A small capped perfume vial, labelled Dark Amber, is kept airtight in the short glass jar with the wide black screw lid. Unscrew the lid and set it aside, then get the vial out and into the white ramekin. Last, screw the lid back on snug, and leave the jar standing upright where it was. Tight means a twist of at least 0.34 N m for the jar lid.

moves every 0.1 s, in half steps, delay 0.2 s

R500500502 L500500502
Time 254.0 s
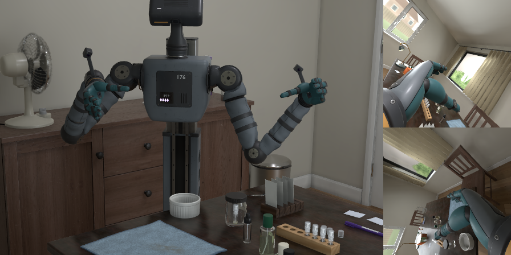C513 R447582679576502435438529427096t515488623i521606624m504606625r487607622l472604602e402628760 L586579701433497426432543560096t515512623i521394624m504394625r487393622l472396602e560643756

hold
Ri501500500r500489501l500498501
Ri502500500m501500500r500458494l502476507
Ri502500500m502500500r502437467l506446496
Rm502500500r503450448l507440468
Rl505462455
Rl501489465
Rl500500486
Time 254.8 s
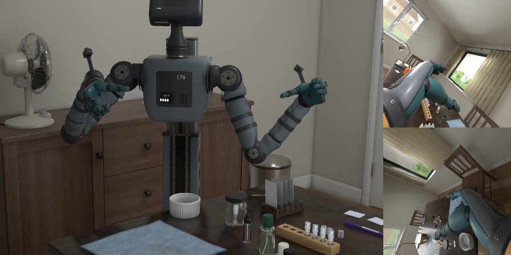C513 R447582679576502435438529427096t515488623i523606624m506606625r490540580l478541586e402628760 L586579701433497426432543560096t515512623i521394624m504394625r487393622l472396602e560643756

Rr500501495l500501494
hold
Li501500500r500511501l500502501
Li502500500m501500500r500542494l502524507
Li502500500m502500500r502563467l506554496
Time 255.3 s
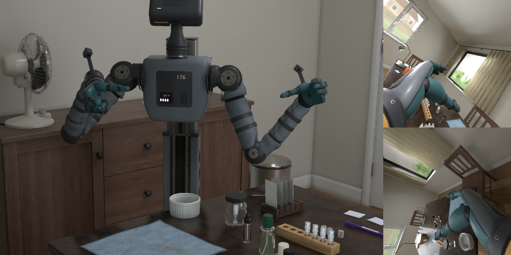C513 R447582679576502435438529427096t515488623i523606624m506606625r490540567l478539560e402628760 L586579701433497426432543560096t515512623i521394624m504394625r487394622l472396602e560643756

Lr503550448l507560468
Ll505538455
Ll501511465
Ll500500486
Ri500498501 Li500502501r500499495l500499494
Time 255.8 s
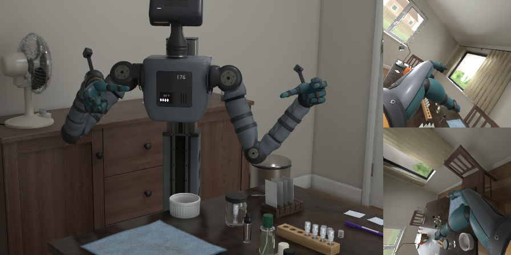C513 R447582679576502435438529427096t515488623i523606624m506606625r490540566l478539560e402628760 L586579701433497426432543560096t515512623i523394624m506394625r490461571l479462566e560643756

R509494506496496497500t500506501i500492501m500494500 L495504495501502496500t500494501i500509501m500506500
R525490508489490490500t500511501m500489500 L489512482506504489500t500489501i500514501m500512500
R550482514482478477500t500508501m500495500 L482528463511508480500t500488501m500512500
R577472525474464463500t500504500i501497500m500495500 L472546439517512468500t500494500i501503500m500505500
R585464536474456447500t500505501i500497500r500500499 L464558423521514461500
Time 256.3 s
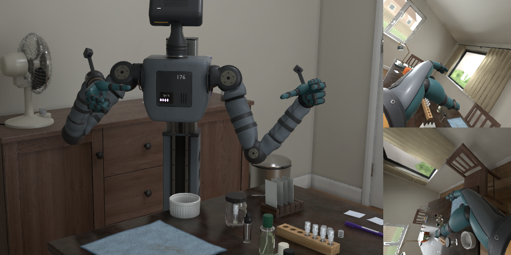C513 R453579681581490443447528420086t515497624i523597625m506598625r490540566l478539560e405631761 L583582697430506428438546564081t515502624i523408626m506405625r490460566l479461560e561643756

R577460547483450432500t500511501i500494501m500494500r500500497l501501498 L459562418521514457500t500491501i500505500m500504500r500500499l500499499
R556460552495450422500t500502500i500499500m500499500r499500500l500501500 L453562417523514457500t500498500i500501500m500503500r499500500l500499500
R534462550503450417500t500496499i500501500r500500501 L449562417523514457500t500493500i500502500m500503500r500500499l500500499e518482477
R515468543512450417500l500500501 L445560418523514457500t500503500i500498500r500500501l501500500e517478468
R498474534520452418500 L440558419524514455500e518474462
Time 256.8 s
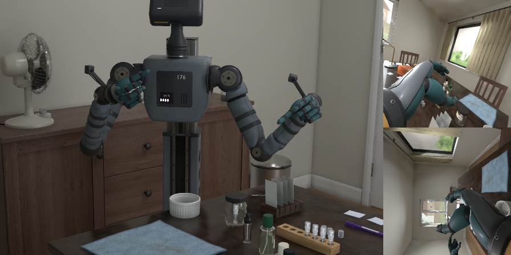C513 R470568693576438479500533405075t515503625i523593626m506594625r490540565l479539559e422643766 L573599676430543442464549580071t515496625i524410626m506409625r490460566l478461559e567639753

R488480524525452419500e533516522 L434558422524514453500
R479486517529450420500e515508521 L427558425524516451500
R473498506533452420500e519508521 L420554430527516448500
R468506497535452423500e545514522 L413552435529518444500
R469512493535452423500e557514522 L414548445530520442500r500500499
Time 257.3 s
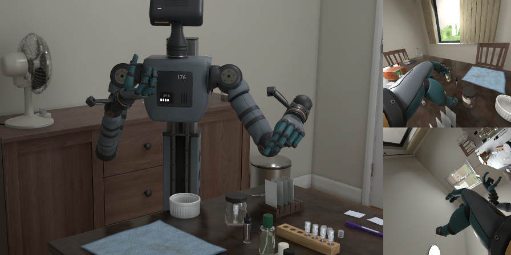C513 R466561699518403481565526429082t515498624i523595626m506595625r490540566l479539560e430647773 L556617655450580467497536593074t515498625i524409626m506409625r490460567l479461559e571630740

R470518487535454423500 L416542458530520442500
R472526483535454423500 L432530473525516449500
R475536480537454423500 L452518486516512462500
R479544478537454423500 L474508496509506479500
R483550479537456421500 L490500500
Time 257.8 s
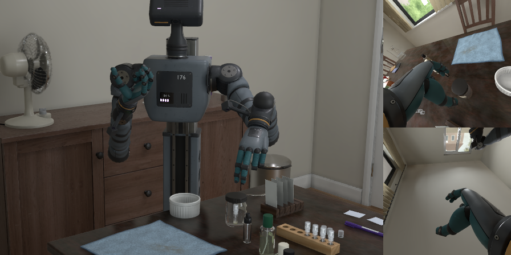C513 R456567694466424445593481468082t515498624i523595626m506595625r490540566l479539560e439649779 L538630644494600498525504597074t515498625i524409626m506409625r490460566l479461559e562617722

R491556478537458421500
R497562479537460421500
R503566480540462419500
R507568483540464419500
R512572488540468417500
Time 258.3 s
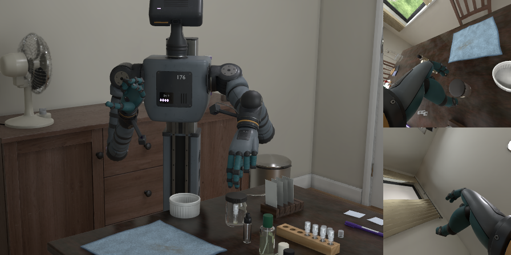C513 R453585686460483410565426485082t515498624i523595626m506595625r490540566l479539560e438650784 L536631644500600501527500596074t515498625i524409626m506409625r490460566l479461559e561616721

R519574493540470415500
R527574498540472415500e508500511
R530574503542476416500e477498502
R533574507544480416500e462496496
R538572514546484416500e459496491
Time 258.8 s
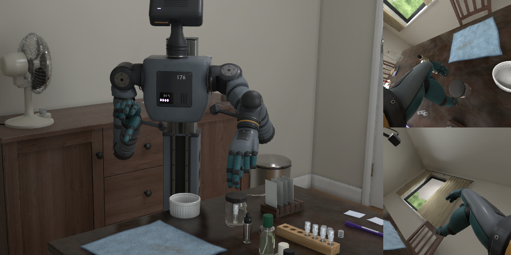C513 R460608683498538408502408462082t515498624i523595626m506595625r490540566l479539560e440650788 L536631644500600500527500596074t515498625i524409626m506409625r490460566l479461559e561616721

R541568519546486418500e459496489
R541566523547490421500e472496495
R533554520539492435500e493498503
R524538514528494456500
R513522508516496476500
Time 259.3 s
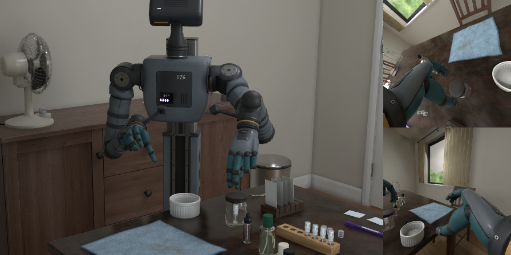C513 R473628688548556433452452426082t515498624i523595626m506595625r490540566l479539560e433649788 L536631644500600500527500596074t515498625i524409626m506409625r490460566l479461559e561616721

hold
hold
hold
hold
hold
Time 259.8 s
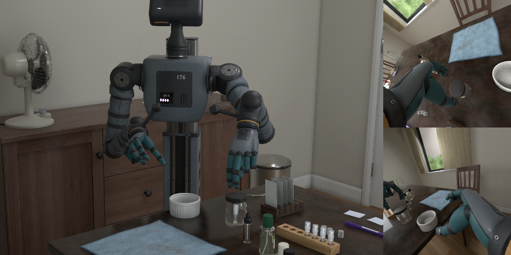C513 R476632689558555439448468421082t515498624i523595626m506595625r490540566l479539560e434649789 L536631644500600500527500596074t515498625i524409626m506409625r490460566l479461559e561616721

R497498504 L497498504
hold
hold
hold
L499516504t500499500i500502500m500502500
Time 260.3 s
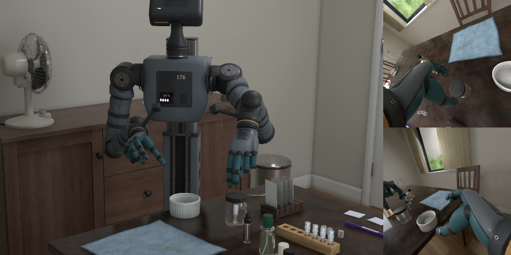C513 R476632689558555439448467421082t515498624i523595626m506595625r490540566l479539560e434649789 L536631644500600500527500596074t515498625i524409626m506409625r490460566l479461559e561616721

L499534504498502500500t500498500i500501500
L500546502t501486500i500507500m500508499r500500498l500500499
L500548502t500498500i500502500m500501500r500500501l500500501
L500538502t500492500i500505500m500504500r500500499l500500499
L498522502t499505499i500498499m501497500r500500501l500500501
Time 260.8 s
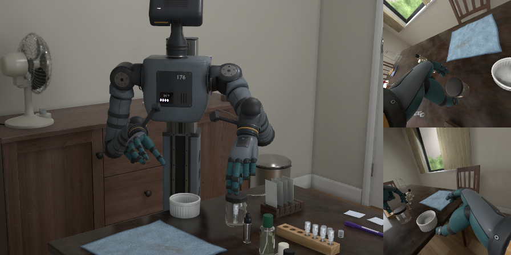C513 R476632689558555439448467421082t515498624i523595626m506595625r490540566l479539560e434649789 L536640644500600500527500596061t516490625i524414626m506415625r490460565l479461559e561620724

L497510504
Li500497500m500497500
L500498502
Lt500496500i500505500m500503500
Lt500494500m500505500
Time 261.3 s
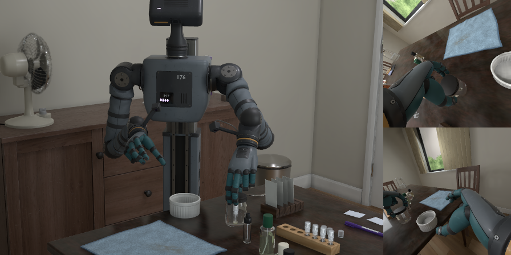C513 R476632689558555439448467421082t515498624i523595626m506595625r490540566l479539560e434649789 L536643644500600500527500596068t515495624i524412625m506412625r490460566l479461560e561621725

Lt500494500i500505500m500505500
Lt500495500i500505500m500505500
Lt500495500i500505500m500505500
Lt500501500i500505500m500505500
Lt500501500i500500501m500505500
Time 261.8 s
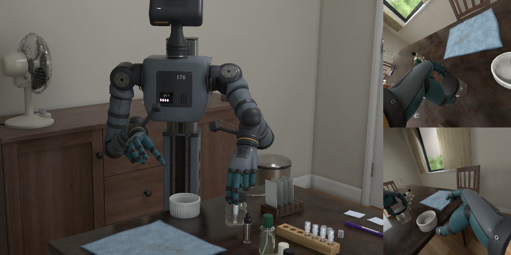C513 R476632689558555439448467421082t515498624i523595626m506595625r490540566l479539560e434649789 L536643644500600500527500596054t515488624i524419625m506419625r490460566l479461560e561621725

Lt501486499i499506500m500505499r500500499l500500499
Lt502470495i499512498m500510497r500500497l500500497
Lt503460490i499518496m500516495l501500497
Lt503463490r500500497
Lt503462489i498520496m499519495r500500497l501499498
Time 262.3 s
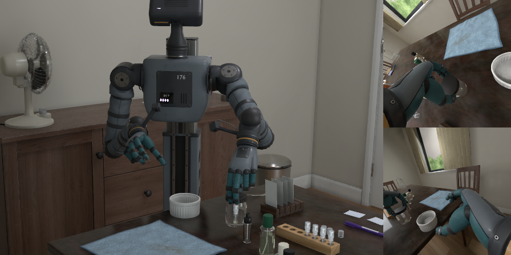C513 R476632689558555439448467421082t515498624i523595626m506595625r490540566l479539560e434649789 L536643644500600500527500596050t515486624i524421625m506421625r490460564l479461557e561621725

Ll501500498
Lr500500497l500500498
Lr500500497l500500498
L500496502
L500484502r500499497l500499498
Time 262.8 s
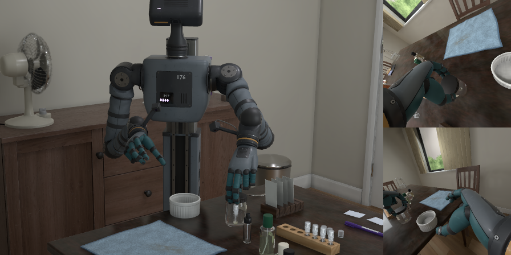C513 R476632689558555439448467421082t515498624i523595626m506595625r490540566l479539560e434649789 L536643644500600500527500596050t515486624i524421625m506421625r490460560l479460554e561621725

L497468504
L495448505498506500500
L490434509498516500500r499499499l500499499
L481440517497538504500
L471456528497562508500
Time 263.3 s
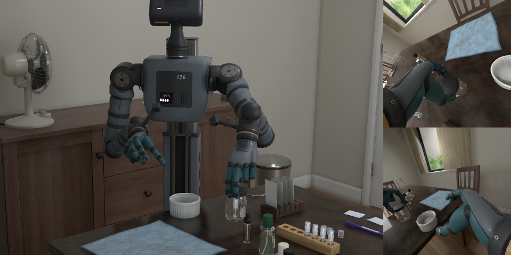C513 R476632689558555439448467421082t515498624i523595626m506595625r490540566l479539560e434649789 L535635644500600499531501595050t515486624i524421625m506421625r490459557l479459552e562617722

L464472537494582509500r500498499
L459478540492592509500
L457484542490596509500
L455484541486598510500
L455486539484596510500
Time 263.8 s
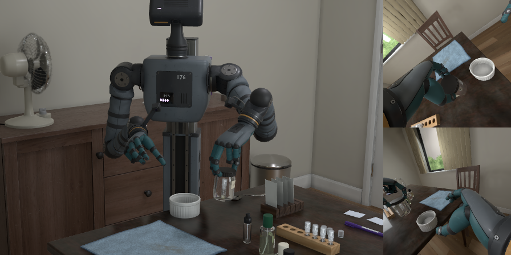C513 R476632689558555439448467421082t515498624i523595626m506595625r490540566l479539560e434649789 L526626652492600497584509554050t515486624i524421625m506421625r490457556l478458551e562612719

L455488541483596507500
L455492541481596507500e474450473
L455492541479596507500e482438475
L459494540477594506500e476436476
L459496540475594506500e467442480
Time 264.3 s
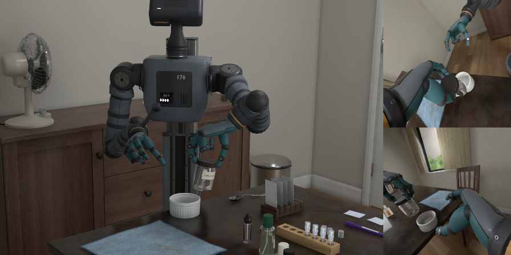C513 R476632689558555439448467421082t515498624i523595626m506595625r490540566l479539560e434649789 L514623663480598494592517464050t515486624i524421625m506421625r490457556l478458551e555600712

L459498540471592505500e468450485
L459498540469592505500e471454491
L457500542467592505500e475454492
L459504542467590505500e477460492
L461506538467586505500e483464495
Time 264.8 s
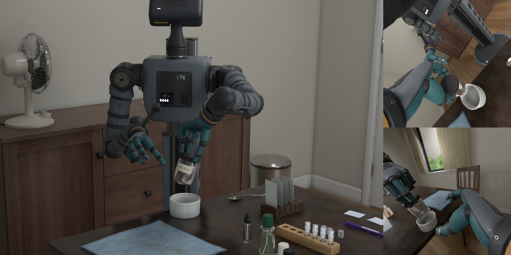C513 R476632689558555439448467421082t515498624i523595626m506595625r490540566l479539560e434649789 L502622673468594491528500404050t515486624i524421625m506421625r490457556l478458551e548587708

L464506535467580503500e484476497
L473504528475560502500e486490498
L481502517484540501500e490496500
L492500509491520503500
hold
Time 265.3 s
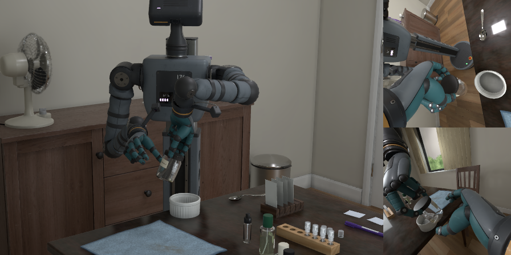C513 R476632689558555439448467421082t515498624i523595626m506595625r490540566l479539560e434649789 L492624681459591490459472413050t515486624i524421625m506421625r490457556l478458551e546581708

hold
hold
hold
hold
hold
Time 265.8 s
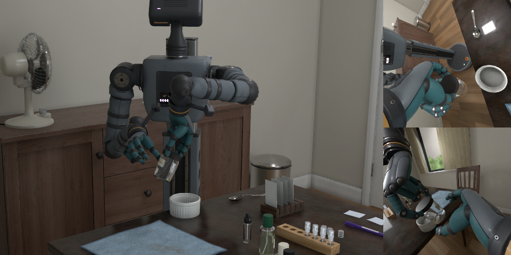C513 R476632689558555439448467421082t515498624i523595626m506595625r490540566l479539560e434649789 L491624682458590490457471415050t515486624i524421625m506421625r490457556l478458551e546581708

L502500502
hold
hold
hold
R514504490498500498500t500504500i500497500m500496500e501500484
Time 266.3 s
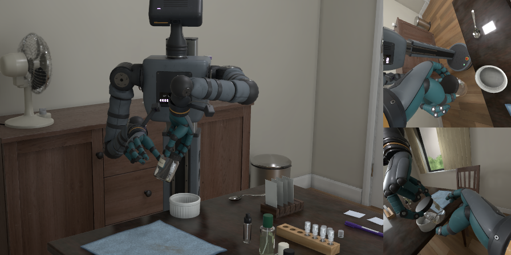C513 R476632689558555439448467421082t515498624i523595626m506595625r490540566l479539560e434649789 L491624681458590490457471415050t515486624i524421625m506421625r490457556l478458551e546582708

R528510478t500509501r500500499l500500499e501500468
R542514468t500503500i500499500m500498500r499500500l501500500e504500454
R547516463498500498500t500504500i500496500m500495500r499500500e504498448
R537512472r500500501e503498458
R521506485t500505500m500495500e500498474
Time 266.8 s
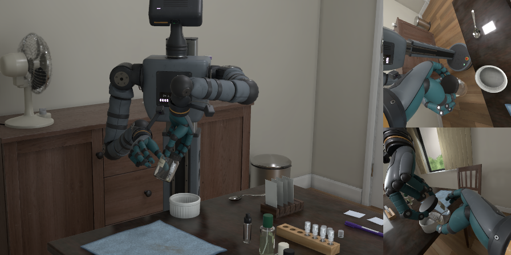C513 R483634683558553439447467421073t515504625i523592626m506592625r490540566l479539559e435649780 L491624681458590490457471415050t515486624i524421625m506421625r490457556l478458551e546581708

R509502495t500505500i500496500m500495500e495498483
Rt500505500m500495500e490496486
R500500500t500504500i500496500m500495500
R502500498t500504500i500496500m500495500e490496488
R504500499t500504500i500496500m500495500e492496489
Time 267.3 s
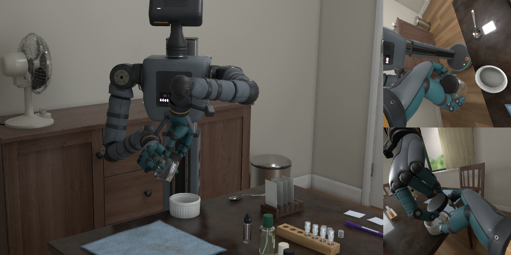C513 R487635680559553438447467422060t515510624i523586626m506583625r490540566l479539560e434648776 L491624682458590490457471415050t515486624i524421625m506421625r490457556l478458551e546581708

R502500500t500504500i500496500m500495500e497500491
R504500501t500499500i500496500m500501500
R504500499i500495500
Ri500495500
Ri500495500
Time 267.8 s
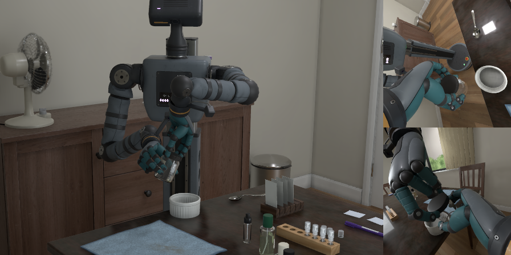C513 R488636679559553439447467422053t515512624i523579626m506581626r490540566l479539560e433648774 L492624681458590490457471415050t515486624i524421625m506421625r490457556l478458551e546581708

Rt500509499i500496499m500496499r500500499
Rt501523496i499489498m500489497r500500497l500500498
Rt503535491i499483496m500483495l500500497
Rt503536491i498481496m500483496r500500497
Rt503537489i498480495m500482495r500500497l501500497
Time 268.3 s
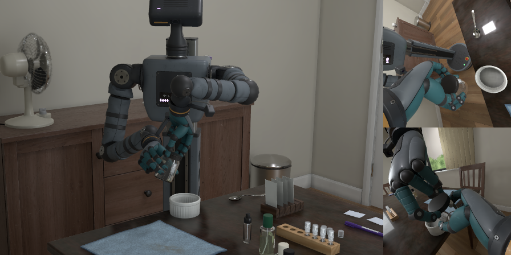C513 R488636679559553439447468422047t515515624i524576625m506578624r490540564l479539558e433648774 L491624682458590490457471415050t515485624i524421625m506420625r490457556l478458551e546581708

Rr500500497
R501498504r500500497l501501498
Rr500500497l500500498
hold
Rt503536489r500501497l500500498 Lt502463489i497521496m501520494
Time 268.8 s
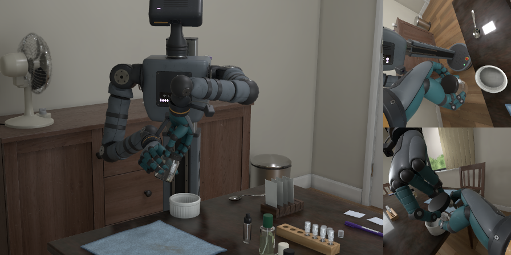C513 R488636679559553439447468422045t515516624i524575625m507578624r490540560l479540554e433648774 L491624682458590491457471415050t515485624i524421625m506420625r490457556l478458551e546581708

hold
hold
Rr499501499l500501499 L500498502506484501500
L500500502516466503500
R502500502 L500500502523448506500
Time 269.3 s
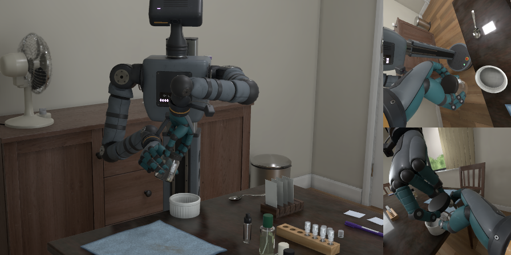C513 R488636679559553439447468422045t515516624i524575625m507578624r490541557l479540552e433648774 L492624682458590490458471414050t514485624i524421625m507420625r490457556l478458551e546582708

Rr500502499l500501499 L500498502529434509500t509463490
L502498502537418510500e543524509
L502498502543406511500t516464490m497522493
R497498504498502500500 L502498500547400512500t520464490i496519496m497523493
L502498500547398512500t522464490e582532534
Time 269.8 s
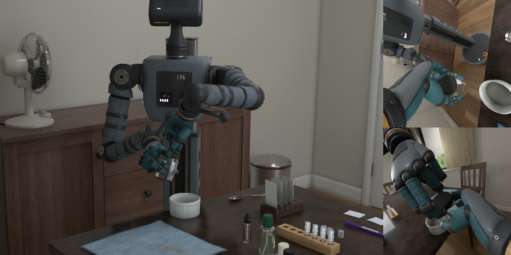C513 R489636679559553440448468421041t517518624i524573625m508576625r490544557l478542551e433648774 L491624682459591491524501403048t502484623i525423625m509418626r490457556l478458551e555588710

L502498500547398512500
L504500503547400512500
L503500505549402512500t506464489i497523495
Rt499535489i499484496 L501500504547406512500e569496552
R496496501 L501500504538420512500t501465490i498524495
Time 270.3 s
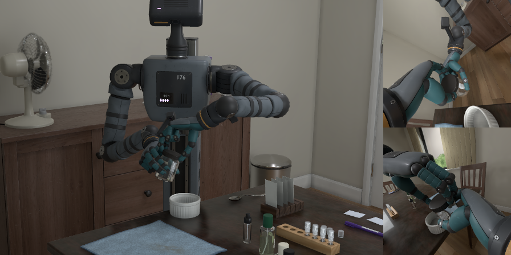C513 R489637679558554439448467421042t518517624i524572625m507575625r490544555l478542550e433648774 L492624681459591490585534460049t520484624i523419626m506420626r490457556l478458551e577594722

L499500504531434511500e538472530
L500500502527442508500t498464490m500520494
L500498502523448508500
L499500504519456507500t497464490
L499500504517462507500e506470503
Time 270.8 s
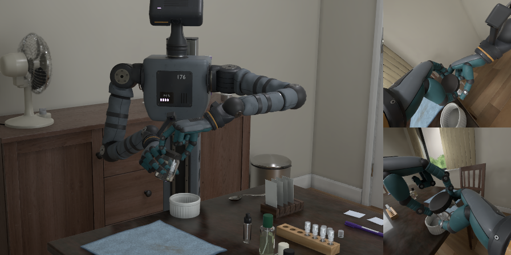C513 R489636679558554439448467421042t516517624i525572625m507575625r490544556l478542551e433648774 L492624682459591491583541537049t521485624i523420626m506421625r490457556l478458551e587586729

L499500504515466507500
L499500504515466505500t497464490m500519494
L500500502515464505500
L498500502519454505500e495516495
L500500500525442506500t499463489i498521495
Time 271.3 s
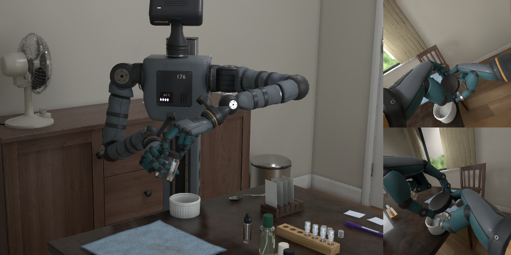C513 R489636679558553439448467421041t516517624i525572625m507575625r490544556l478542551e433648774 L492624682458590492566537566050t518485624i523420626m507421625r490457556l478458551e588583730

L500498500529436507500
L500498500535424508500
L500500500541412509500e443500450
Re498498502 L500500500545404509500i498519496
L500500500545402509500e414488441
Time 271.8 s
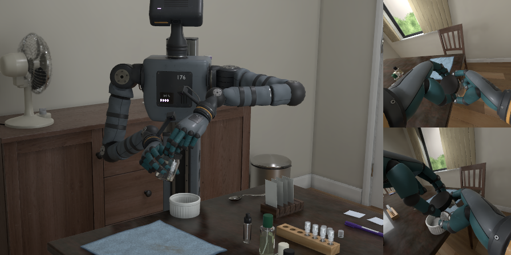C513 R489636679558553439448467421041t517517624i525572625m507575625r490544556l478542551e434648774 L492623682457590491513516598050t515486624i523422625m507421624r490457556l478458551e580586723

Re496506497 L500500500545402509500
L502498502547402510500
Re499494504 L501498504549402510500t505461489i498518497e424484471
L501500504549404510500e436458481
L502496502547404510500e453432492
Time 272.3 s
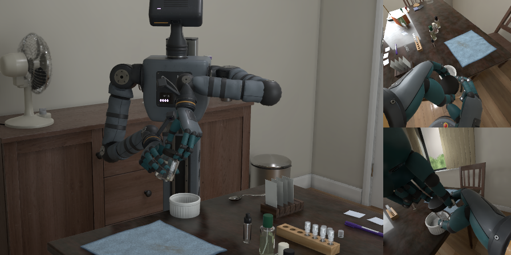C513 R489636679558554439448468421042t517517624i524572625m507575625r490544556l478542551e434648774 L492623682457590489430474567050t512487624i524423625m507422624r490457556l478458551e558582710

L504494503545406511500e460430499
L499494504535430510500t507460489m499517496e470414511
L502496502523456508500e474408520
L504496501513470506500e479432519
L504498499512476504500e479458515
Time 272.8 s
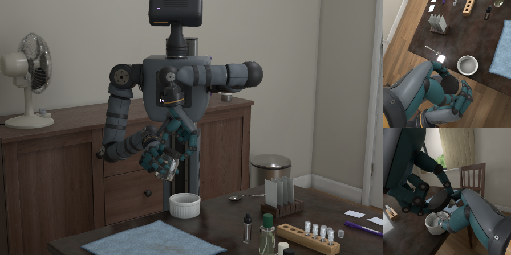C513 R488636679558553439447467422041t517517624i525572625m507575625r490544556l478542551e434648775 L491623682459591490410458487050t513487624i524423625m507422625r490457556l478458551e547560711

L504496499508486503500
Rt499535489i498485496m498485494 L506494501
L506496501
hold
hold
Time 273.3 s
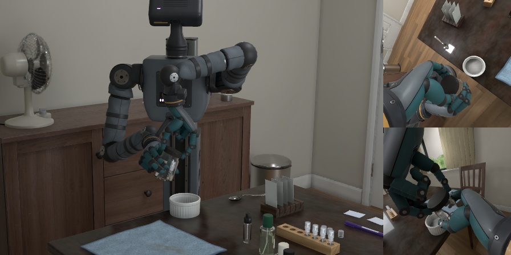C513 R488636679559553439447467422041t518517624i525572625m507575625r490544556l478542551e434648774 L492622682458590490415457470050t515487624i524422626m507421625r490457556l478458551e545554714

hold
Rt497535489
L502496502
L506488503
L516484499497508495500
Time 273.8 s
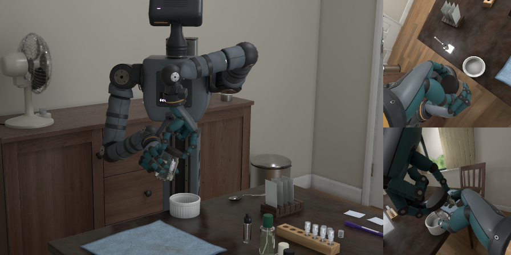C513 R488636679559553439447467422041t517517624i524572625m506575625r490544556l478542551e434648775 L492622682457590490415457471050t515487624i524422626m507421625r490457556l478458551e545554714

L531486487491524490500e507486507
L543496471484544485500
L552512456477562478500
L560528445476576474500
L563534439478582474500e534510504
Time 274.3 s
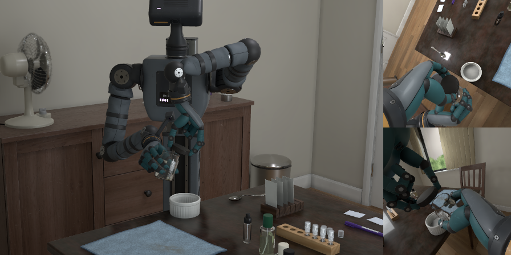C513 R488636679559553439447467422041t517517624i524572625m506575625r490544556l478542551e433648775 L500620677463593492407463496050t515487624i524422626m507421625r490457556l478458551e549552716

L565540440480586474500e546518504
L563544439482586477500e561540502
L562550441485586477500e570558503
L563556439489588478500e568564507
L560560441491586478500e561570510
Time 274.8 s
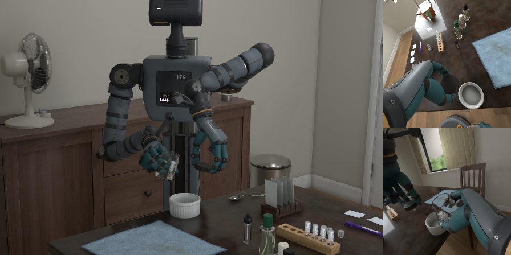C513 R488636679559553439447467422041t517517624i524572625m506575625r490544556l478542551e433648775 L518631660481598497429489570050t515487624i524422626m507421625r490457556l478458551e564560717

L560564445493582481500
Rt496535489 L550568454497568483500
L534572467496548485500e505554495
L517570485496526489500e495550491
L505560495497510493500
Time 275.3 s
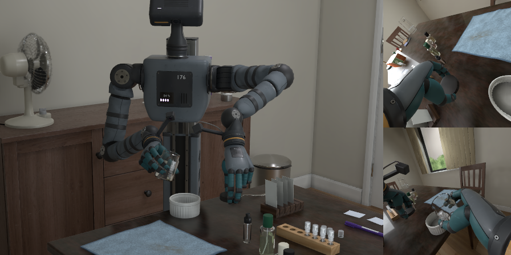C513 R489636679559553439447467422041t517517624i524572625m506575625r490544556l478542551e433648775 L534648646499600500493500600050t515487624i524422626m507421625r490457556l478458551e574575718

L498542500496502497500
L497524504
L499510504t502477496i499511499m499510498
L499504504500500500500t500498500i500501500m500501500
Lt500501500i500499500m500499500
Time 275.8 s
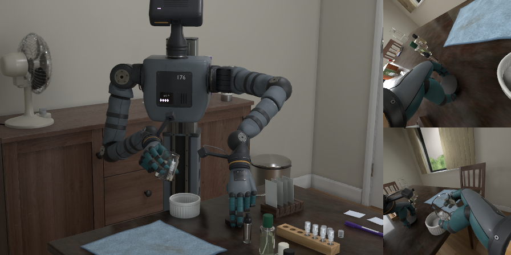C513 R488636679559553439447467422041t516517624i524572625m506575625r490544556l478542551e433648775 L536660644503600498501502600050t515487624i524422626m507421625r490457556l478458551e572581717

Lt500502500i500499500m501499500
Lt500502500i500499500m500499500
Lt500503500i500498500m500498500
Lt500509500i499493500m500492500r500501502l500501502
Lt500513500i499489500m500488500r500500504l500501503
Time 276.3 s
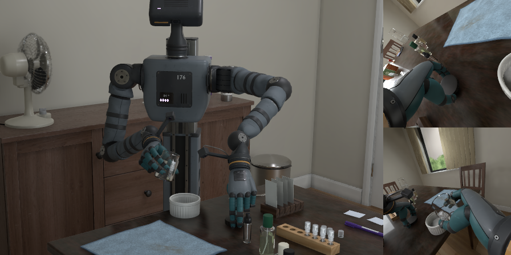C513 R488636679559553439447467422041t516517624i524572625m506575625r490544556l478542551e434648775 L536660644503600498501502600055t515488624i524419626m507418625r490457556l478458551e572581717

Li500493500m500492500r500501504
Lt500508499i500498499m500498500r500503504l501501505
Lm500503500r500503504
Lt500502500r500502504l501501504
Lt500501500r500500502l500500502
